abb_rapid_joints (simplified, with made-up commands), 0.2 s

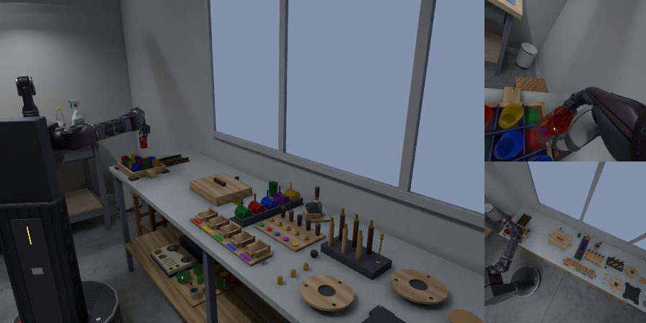R joints 96 49 -97 63 77 -57 31, 653 -344 197, 0 1 -100, 98 -19 0, 40, tips 13 12 105, 20 65 106, 6 64 105, -8 35 47, -18 35 43. Torso joints 640. Base. Camera -1554 -852 732, 95 -5 -31, -6 -100 -2
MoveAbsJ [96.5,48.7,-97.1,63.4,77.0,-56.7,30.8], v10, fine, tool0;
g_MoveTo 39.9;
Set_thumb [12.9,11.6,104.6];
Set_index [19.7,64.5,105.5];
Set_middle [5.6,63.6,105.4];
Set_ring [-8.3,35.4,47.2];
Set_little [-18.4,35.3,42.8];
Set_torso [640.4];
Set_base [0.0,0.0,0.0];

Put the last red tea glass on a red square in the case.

MoveAbsJ [92.1,48.3,-96.7,60.5,76.7,-52.4,29.2], v200, fine, tool0;
g_MoveTo 25.4;
Set_thumb [13.8,27.8,102.7];
Set_index [18.8,56.3,104.4];
Set_middle [5.6,55.5,103.4];
Set_ring [-8.4,34.7,47.7];
Set_little [-18.1,35.3,42.8];
